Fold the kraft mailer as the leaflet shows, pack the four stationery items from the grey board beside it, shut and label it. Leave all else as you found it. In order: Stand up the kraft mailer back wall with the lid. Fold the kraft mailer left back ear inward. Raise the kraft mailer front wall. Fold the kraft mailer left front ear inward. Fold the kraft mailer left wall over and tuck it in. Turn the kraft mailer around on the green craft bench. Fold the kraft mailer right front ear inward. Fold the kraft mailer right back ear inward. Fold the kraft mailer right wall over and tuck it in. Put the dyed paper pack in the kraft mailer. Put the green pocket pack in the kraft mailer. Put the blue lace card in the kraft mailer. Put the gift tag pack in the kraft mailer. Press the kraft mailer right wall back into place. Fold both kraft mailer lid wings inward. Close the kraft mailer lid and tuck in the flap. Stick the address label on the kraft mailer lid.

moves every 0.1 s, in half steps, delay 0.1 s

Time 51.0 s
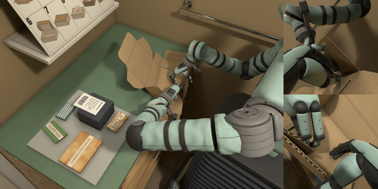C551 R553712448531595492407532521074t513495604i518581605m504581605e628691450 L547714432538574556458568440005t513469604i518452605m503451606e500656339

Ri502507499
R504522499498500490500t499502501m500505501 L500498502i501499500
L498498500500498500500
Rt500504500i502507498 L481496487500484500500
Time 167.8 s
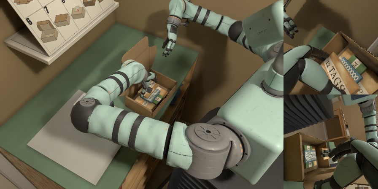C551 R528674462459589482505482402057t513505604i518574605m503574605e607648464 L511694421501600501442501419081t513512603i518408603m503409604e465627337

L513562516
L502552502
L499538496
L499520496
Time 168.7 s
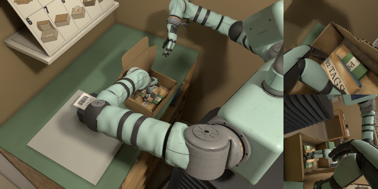C551 R528674462459589482505482402057t513505604i518574605m503574605e608648464 L514708425501600501442502418081t513513602i517408603m503409604e471638344

Lt500501500i500499500m500499500
Lt500501499i500498499m500498499
Lt500501499i500498499m500498499
Lt500502498i500498498m500497498
Lt500504497i500495496m500496497
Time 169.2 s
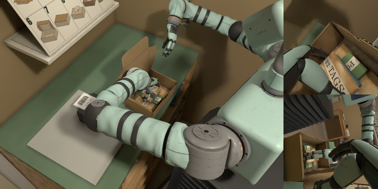C551 R528674462459589482505482402057t513505604i518574605m503574605e607648464 L514708425501600501442502418081t513515601i518406602m503407604e471639344

Lt500503498i500497498
hold
Li500501501
L501492496
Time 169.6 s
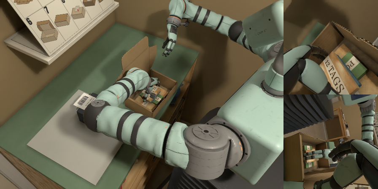C551 R528674462459589482505482402057t513505604i518574605m503574605e608648464 L514708425501600501442502418081t513518599i518402599m503403601e471639344

L501470494i500501500e494476501
L500442492502504502500
L498424480507512505500
L491418465509518506500
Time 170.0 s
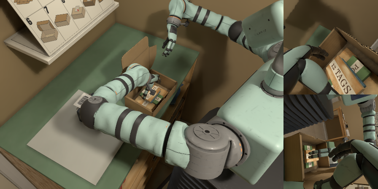C551 R528674462459589482505482402057t513505604i518574605m503574605e608648464 L514700424500600503440502420081t513518599i518404600m503403601e469634344

L472432448511520506500
L453452434511522506500t500498501i500502501m500502501
L445462427511524506500t500493504i500507504m500508504
R498496498 L443464427513524504500t500489505i500510505m500511504
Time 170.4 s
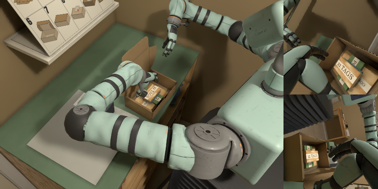C551 R528674462459589482505482402057t513505604i518574605m503574605e608648464 L506687413496599513428506430081t513517599i518405600m503404601e463626330

R493496507500498500500 L443464427513524504500i500511504m500511503
R489496516500494500500 L442464430513524504500t500490502i500510502m500510501
R488498523502494500500 L434466441515526503500i500508501m500511500
R486496523502494502500 L427470457517530503500t500495500i500506500m500505500
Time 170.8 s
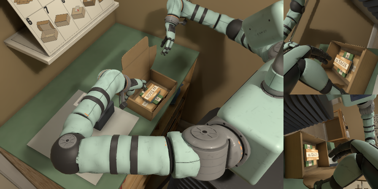C551 R526674465459589481507482402057t513505604i518574605m503574605e604646464 L493679399496597524417510445074t513505604i518418605m503418605e460625309

R484496521500494502500 L415476473519532503500t500498500i500506500m500506500
R484496523500494500500 L413480490521532502500t500494500i500505500
R486496523502492500500 L432486525520534500500t500498500i500501500m501500500
R488496521502494500500 L458490555520532498500t500491500i500505500m500502500
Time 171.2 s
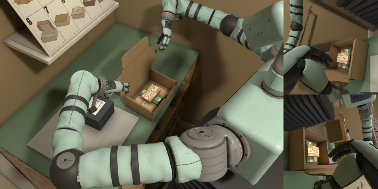C551 R522674470460589478512482402057t513505604i518574605m503574605e596640463 L475674395502592539406515468062t513499604i518425605m503425605e461628301

R494496513 L489480547512520500500t500497500i500501500m500501500
R501496504 L517472523t500494500i500504500m500503500e501506526
L548492519t500501500i500499500m500501500e503512514
L575526528e505524526
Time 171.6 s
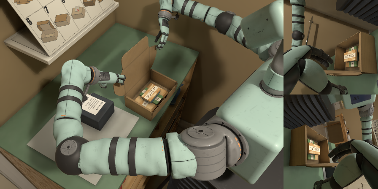C551 R520674473461589478514482403057t513505604i518574605m503574605e590636462 L475670404508589544403517482054t513494604i517428605m503426605e461632311

L584542535m500499500e507532535
R502498498500498500500 L582546537e509534537
L585546539e510532543
L586544536
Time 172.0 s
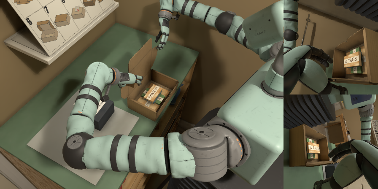C551 R521674472461589478515483403057t513505604i518574605m503574605e590636462 L492680412507589544403517481058t512496604i517426605m503426605e462638317

L586546534
L579540530t500499500
R504498497 L544526504
L502516479
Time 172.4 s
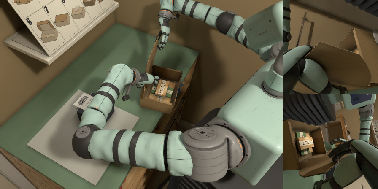C551 R521673472461589478515483403057t513505604i518574605m504574605e590636462 L509686418507589544403517482058t512496604i517426605m503426605e465643327

L465498456
L442480434t502499501
L436466423e486474417
L438458422e491466420
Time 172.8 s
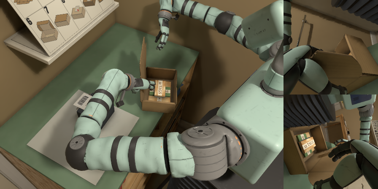C551 R520674473461589478515482403057t513505604i518574605m503574605e589636462 L501684408507590544403517481057t513496605i517426605m503426605e463641317

L436458433t500500499e496468436
L427464449t499500499
L413470470
L405476492m500501500
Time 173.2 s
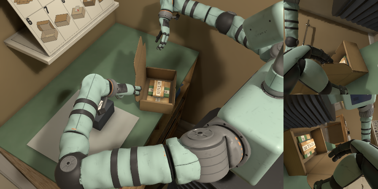C551 R521673472461589478515483403057t513505604i518574605m503574605e590636462 L486676395507589545403517481057t513495604i517426605m503425605e462634302

L424482527
L451488554
L477492541m500501500
L497496515
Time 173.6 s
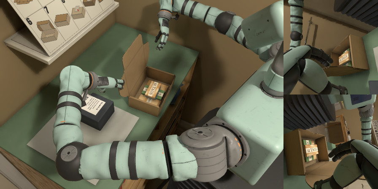C551 R520674472461589478515483403057t513505604i518574605m503574605e590636462 L472674402508589544403518482057t513495604i517426605m503425605e461634309

hold
hold
hold
hold
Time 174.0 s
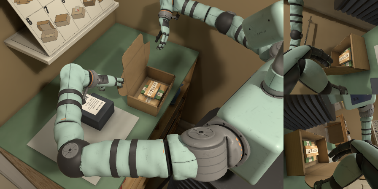C551 R521674472461589478515483403057t513505604i518574605m503574605e590636462 L472673402507589544403517482057t513495604i517426605m503426605e461634311

hold
L502496500e507534505
Le514562508
Le517568513
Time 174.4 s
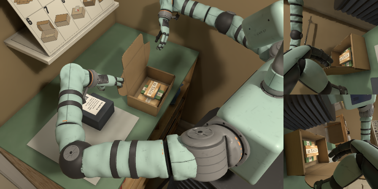C551 R521674473461589478515483403057t513505604i518574605m503574605e590636462 L472673403508589545403517482057t513495604i517426605m503426605e462637311

Le520566519
Le525564522
Le528562527
Le523546524
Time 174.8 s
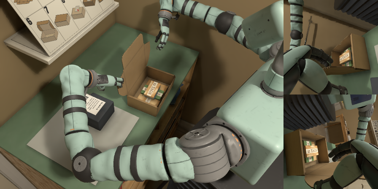C551 R521674473461589478515483403057t513505604i518574605m503574605e590636462 L471673403508589545403517482057t512495604i517426605m503425605e466651314

hold
hold
hold
R506514478504516487500t500506500i500494500m500495500
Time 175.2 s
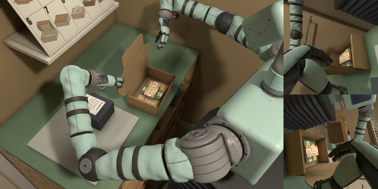C551 R521674473461589478515483403057t513505604i518574605m503574605e590636462 L471673403507589545403517481057t512495604i517426605m503425605e469657316

R509528460507532474500t500511500i500488500m500489500
R510530455507538470500t500512500i500488500m500488500
R510530455506540468500i500495500m500498500
R508532456506540468500t500499500m500499500
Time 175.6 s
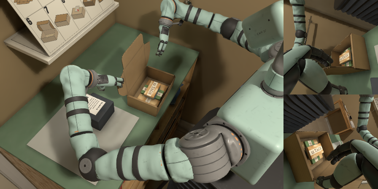C551 R522680465475596490489487401036t513515604i518563605m503564605e597643463 L472673403507589545403517481057t512495604i517426605m503426605e469657316

R506536456507538470500t500502500i500498500m500497500
R505554460505534473500t501510498i500492499m500494499
R503572465504528477500t500501500i500499500m500498500
R504568477503516485500t500506499i500496499m500497499
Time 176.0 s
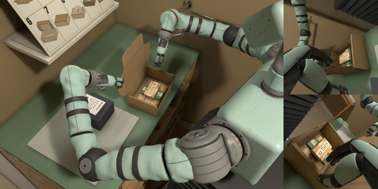C551 R524691457496600499461497408026t513521604i518559605m503561605e602652461 L471673403507589545403517481057t512495604i517426605m503426605e469657316

R502556491t499497501i500503501m500500501
R501550496500502500500m500501500
R502546498e495526483
R504526497
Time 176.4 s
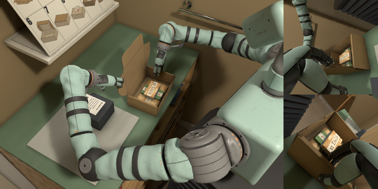C551 R524705455500600500456500410029t513519605i518561606m503561605e601658458 L471673403507589545403517481057t512495604i517426605m503426605e469657316

Rt500499500
R502498500
hold
Rt500503500i500496500m500498500
Rt500509500i500490500m500492500
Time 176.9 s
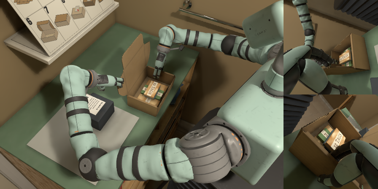C551 R524707455500600500456500410031t512518605i518561606m503561605e601660457 L471673403507589545403517481057t512495604i517426605m503426605e469657316

Rt500512500i500488500m500489500
Rt500506500i500493499m500490500
Rt500505500i500495499m500495500
Rt500502499i500496499m500500499
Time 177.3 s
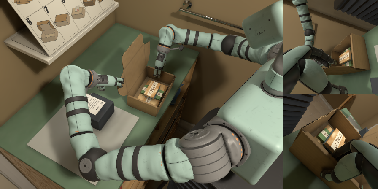C551 R524707455500600500456500410010t513527605i518550605m503550605e601660457 L471673403507589545403517481057t512495604i517426605m503426605e469657316

Rt501509497i500493498m500499499
Rt502514495i499489496m500497498
Rt502515494i499488495m500496498
Rt501515494
Ri500488495 Lm500501501
hold
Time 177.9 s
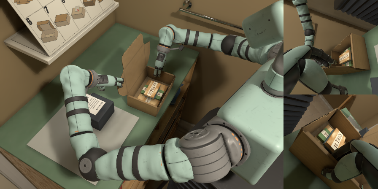C551 R524707455500600500456500410005t513531604i518548605m503549604e601660457 L471673403507589545403517481057t512495604i517426605m503426606e469657316

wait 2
Rt501513495i498489496
R500494500
Lm500500499
Rt501511496m500498500
Ri499490496
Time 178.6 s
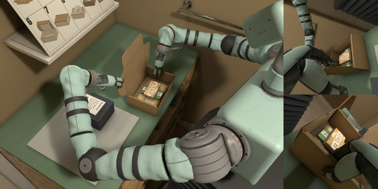C551 R524707455500600500456500410005t513531604i518548605m503549604e601660457 L471673403507589544403517481057t512495604i517426605m503426605e469657316

hold
R504496497t501510497i499491497
R504496491500504500500t501509497
R508496486500508500500i500492497
R511496482500512500500t501509497m501499499
R512496477500514500500t501508497i500493497
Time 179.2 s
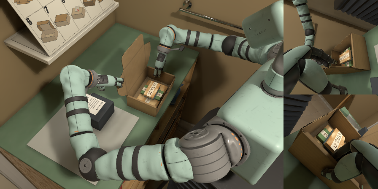C551 R524707454500600500454500411005t513530604i517547605m503549604e603661456 L471673403507589544403517481057t512495604i517426605m503426605e469657316

R512496475500514500500i500494498
R512496477500512500500
R510496480500512500500t501511497i499492497
R509498482498510500500t501512496i499490496m500498499
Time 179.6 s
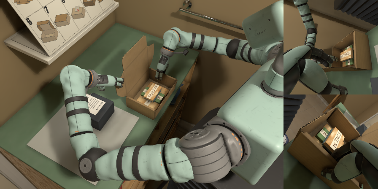C551 R527707449500600500445500417006t513530604i518547605m504549604e608665455 L471673403507589545403517481057t512495604i517426605m503426605e469657316

Rt501513496m500497499
R503496495
R502496498500500500500t501512496
Rt501511496
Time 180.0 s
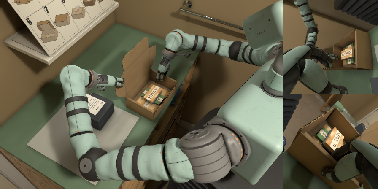C551 R528707447500600500441499419005t512530604i518547605m504549604e611667455 L471673403507589544403517481057t512495604i517426605m503426605e469657316

Rt501508498i499493498m500498500
Rt500503499i500498499m500499500
Rt500499500i500501500m500501500
Rt500499500i500501500
Rt500499500i500502500m500502500
Rt500498500i500502500m500503500
Rt500494500i500507500m500506500
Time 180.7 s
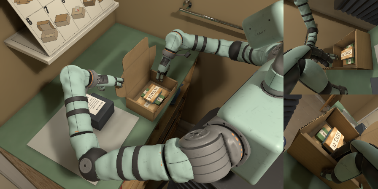C551 R528707447500600500441499419009t512528604i518549606m504550605e611667455 L471673403507589545403517481057t512495604i517426605m503426605e469657316

Rt500493500i500509500m500507500
hold
hold
Rt501498500
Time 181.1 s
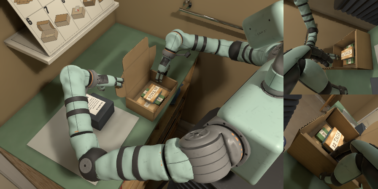C551 R528707447500600500441500419023t512522604i518558606m504557605e611667455 L471673403507589545403517481057t512495604i517426605m503426605e469657316

Rm499501501
R502492500
R502474500
R502452500t500497500i500502500m500502500
R501430506500496502500t500492500i500508500m500508500
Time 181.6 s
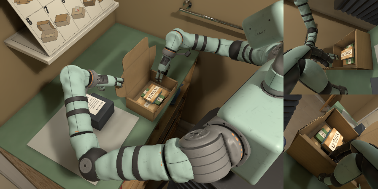C551 R528706447500600500441500419026t513520604i518559606m503559605e611666455 L471673403507589545403517481057t512495604i517426605m503426605e469657316

R501416516500488508500t500487500i500513500m500513500
R502424532497472517500t500487500i500513500m500512500
R502438544497460525500
R501444549495454527500
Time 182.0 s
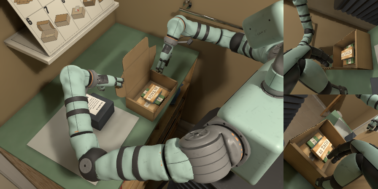C551 R527689451493600499450496413049t513509605i518571606m503571606e610658460 L471673403507589545403517481057t512495604i517426605m503426605e469657316

R500448551495454529500 L504498497
R494454552495454529500m500501500 L506498491500496500500
R483462552495454529500 L511500484500492500500
R471474552497454529500
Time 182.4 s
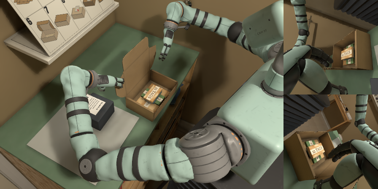C551 R526678462473596489485484402057t513504604i518574606m503574606e605647464 L472674402507589544404517480057t512495604i517426605m503426605e469658315

R467484549499456527500 L503498493
R477488531499474516500 L502496498
R492492510501492506500
hold
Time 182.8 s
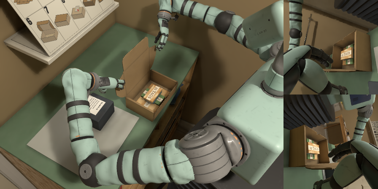C551 R520674472461589476517481403057t513504604i518574606m503574606e588634461 L473674401506589545404517478057t512495604i517426605m503426605e469658313

hold
R506498497502500500500
hold
R501498496
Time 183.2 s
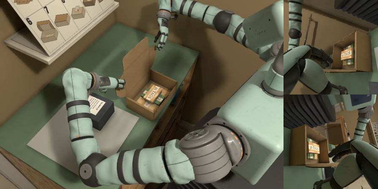C551 R520674472461589477517482403057t513504604i518574606m503574606e587634461 L473674401506589545404517478057t512495604i517426605m503426605e469658313

R503500493 L500500498
L500498498
hold
R504496497
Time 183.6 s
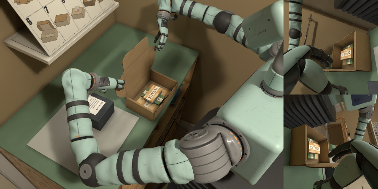C551 R519674472461589477518483403057t513504604i518574606m503574606e588634461 L473674400506589545404517478057t512495604i517426605m503426605e469658313

hold
R495498487 L508498511
R483500465 L524500532
R471500446 L536500548
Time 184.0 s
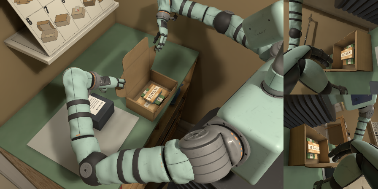C551 R518674470461589477517483403057t513504604i518574606m503574606e587635461 L474674403506589545404517478057t512495604i517426605m503426605e469658314

R469500443 L539502554
R475500452500508500500e498530492 L533500543500490500500
R487498472500526500500e524544499 L519498523502470500500
R497496486500542502500 L509494506502456502500
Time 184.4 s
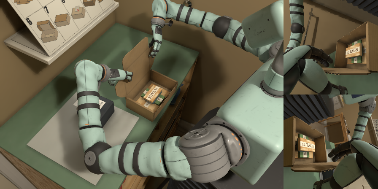C551 R512675460461590479512483402058t513504604i518574606m503574606e587640460 L481675413503590544406517472057t512495604i517426605m503426605e471660322

R506494491500548502500 L509494496500454502500e512526469
R512494490498548502500 L513496493500454500500
R512494490498548500500 L515496493502452500500
R512496488498546500500 L515496495500452500500
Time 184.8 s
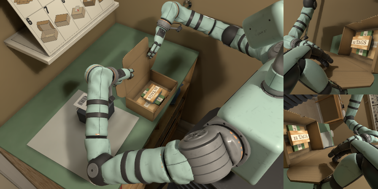C551 R513674458455589495477483404058t512504604i518574606m503575606e600651461 L482675413487589543421517441057t512495604i517426605m504425605e473665316

R510496486498546500500 L516496497500454500500
R509496484500548500500 L518496499502454500500
R506496478500548502500e531542482 L523494502502452500500t503500501e516524511
R503496475498548502500e521540480 L525494505500452500500e521526526
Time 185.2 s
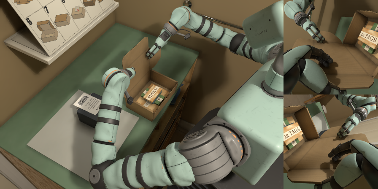C551 R514674456457589511445484418058t511504604i518574606m504574605e610660459 L485674412473589536447517417057t510496604i517426605m504426605e475668312

R501496473498548500500t503501501m499500500e513532481 L525494512500452500500t504500501m498499501
R496494468498540500500 L525494516500460500500
R493496463500524502500m499502500 L530496521500476502500
R488496460500510500500t502500500i500501500m499500500 L531496525500490502500t503498500m499497500
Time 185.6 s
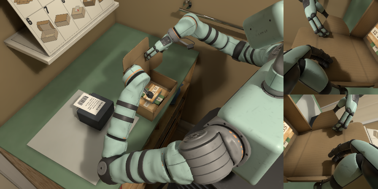C551 R514673450461589523423483439058t512503605i518575606m504573605e614667455 L490673414464589526475517405057t512497605i517426605m503428605e479673319

R482498461t501505500i500498500m500497500 L526496530500496500500m500497500
R484498468t500511500i499494500m500495500 L519498527m501499500
R493496483t501518499i499490499m501494499 Lt502496500m501500500
R499496494t501501500i500502500m500503500 L506498501
